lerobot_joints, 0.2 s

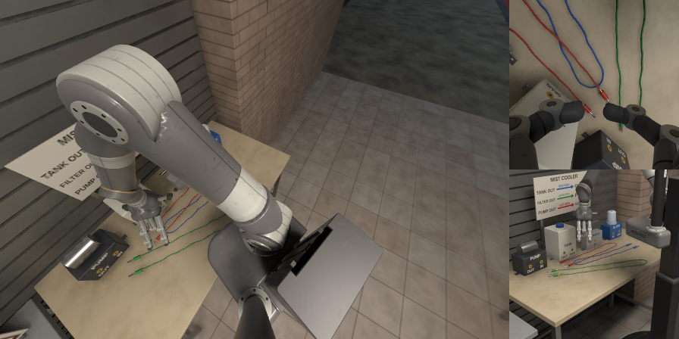R joints -25 26 9 122 -13 33 -125, 438 257 186, 2 5 -100, -89 45 0, 21, tips 0 -24 158, 30 125 157, 0 21 160, -30 123 158. Torso joints 882. Base. Camera -10 109 917, 39 -37 -84, -68 -73 0
{"j1.pos": -25.4, "j2.pos": 26.5, "j3.pos": 8.8, "j4.pos": 122.4, "j5.pos": -13.3, "j6.pos": 33.4, "j7.pos": -124.7, "grip.pos": 14, "thumb_x.pos": 0.0, "thumb_y.pos": -23.6, "thumb_z.pos": 158.2, "index_x.pos": 30.3, "index_y.pos": 124.6, "index_z.pos": 156.9, "middle_x.pos": 0.0, "middle_y.pos": 20.9, "middle_z.pos": 160.0, "ring_x.pos": -30.3, "ring_y.pos": 123.3, "ring_z.pos": 158.3, "t1.pos": 882.0, "forward.pos": 0.0, "left.pos": 0.0, "turn_left.pos": 0.0}

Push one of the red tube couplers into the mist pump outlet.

{"j1.pos": -27.3, "j2.pos": 35.8, "j3.pos": 11.5, "j4.pos": 116.4, "j5.pos": -19.6, "j6.pos": 31.8, "j7.pos": -132.4, "grip.pos": 14, "thumb_x.pos": 0.0, "thumb_y.pos": -23.5, "thumb_z.pos": 158.2, "index_x.pos": 30.3, "index_y.pos": 124.4, "index_z.pos": 156.9, "middle_x.pos": 0.0, "middle_y.pos": 21.2, "middle_z.pos": 160.2, "ring_x.pos": -30.3, "ring_y.pos": 124.9, "ring_z.pos": 157.2, "t1.pos": 882.0, "forward.pos": 0.0, "left.pos": 0.0, "turn_left.pos": 0.0}
